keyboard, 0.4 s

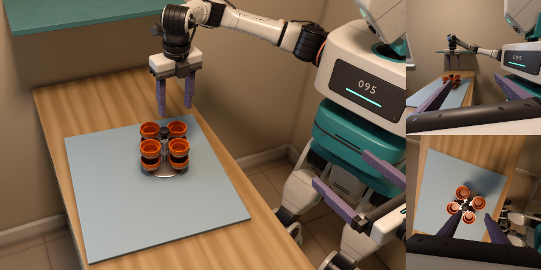R -38 693 905, -1 100 0, 86 0 52, 68. L 331 618 613, -49 7 87, 86 -14 49, 128. Camera 901, 4 66 75, 100 -5 0

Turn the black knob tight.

R> d21 r9 w10
